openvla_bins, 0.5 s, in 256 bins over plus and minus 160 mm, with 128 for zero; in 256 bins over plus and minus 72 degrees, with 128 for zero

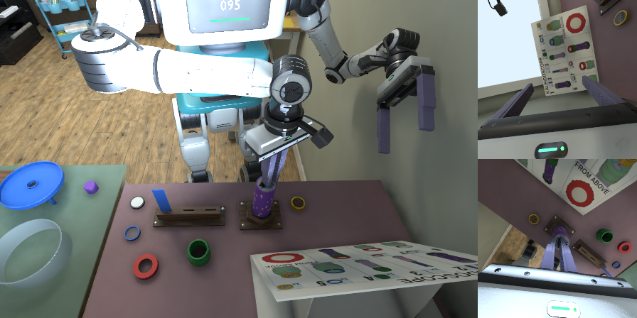R 74 45 580, -2 65 76, -83 40 -37, 12. L 359 -46 536, -18 94 -29, -2 30 96, 128. Base. Camera 1386, 3 -65 -76

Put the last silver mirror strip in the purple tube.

53 115 101 108 107 92 46 128 128 128 128 128 128 255 128 128 128
